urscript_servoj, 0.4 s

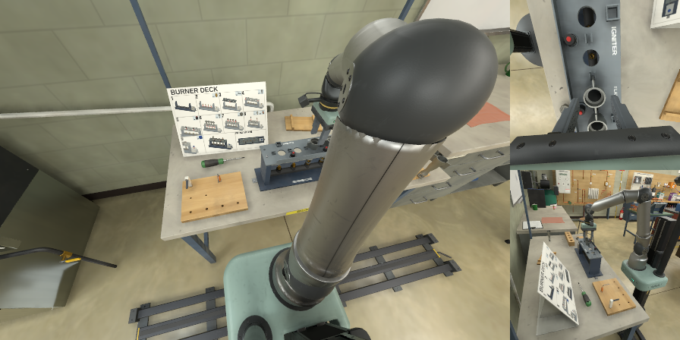R joints 4 7 -23 108 3 65 61, 424 -183 212, 0 0 -100, 100 0 0, 48. Torso joints 431. Base. Camera 5 135 635, 59 -12 -80, -20 -98 0
servoj([0.0773, 0.1304, -0.4031, 1.8904, 0.0577, 1.1323, 1.0654])
rq_move(143)
set_torso([0.431])
set_base([0.000, 0.000, 0.0000])

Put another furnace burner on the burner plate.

servoj([0.0747, 0.1115, -0.4029, 1.8444, 0.0482, 1.1974, 1.0742])
